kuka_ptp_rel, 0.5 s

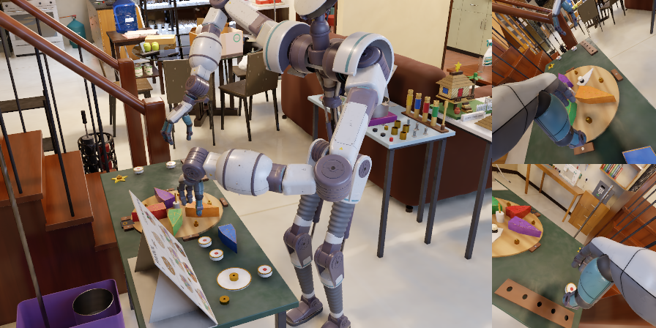R joints 30 113 -64 132 16 -29 95, 379 -541 964, 0 1 -100, 98 -21 0, 66, tips 21 15 154, 30 101 155, 6 101 154. L joints 68 26 -70 91 84 -66 -46, 616 -85 907, 1 0 -100, 17 99 0, 77, tips 21 -9 153, 30 -106 155, 6 -107 154. Torso joints 547. Camera 1435 1262 1819, -56 -70 -43, -77 64 -3

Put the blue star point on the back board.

R: GRIP(66.2)
L: PTP_REL {A1 3.56, A2 -2.67, A3 -2.49, A4 -7.76, A5 11.86, A6 -23.59, A7 -40.75}
L: GRIP(76.9)
